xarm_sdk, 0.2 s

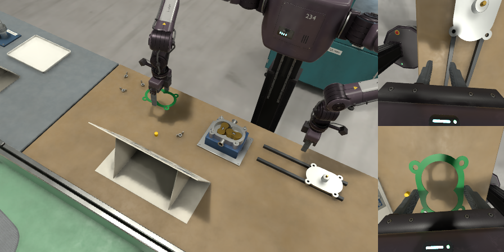R 474 -413 111, 0 0 -100, -100 -3 0, 95. L 384 220 93, 0 0 -100, 100 0 0, 35. Base. Camera 1259 100 1088, -56 -26 -78, -48 87 5
right.set_servo_cartesian([474.2, -413.2, 111.5, -179.8, -0.1, -88.5])
right.set_gripper_position(732)
left.set_servo_cartesian([383.8, 219.7, 92.9, -179.9, -0.1, 90.1])
left.set_gripper_position(270)
base.move(0.0, 0.0, 0.0)

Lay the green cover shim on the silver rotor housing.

right.set_servo_cartesian([477.2, -350.9, 120.4, -180.2, 0.3, -89.0])
right.set_gripper_position(656)
left.set_servo_cartesian([384.6, 219.3, 92.6, -179.8, -0.1, 90.1])
base.move(-0.1, 0.1, 0.0)
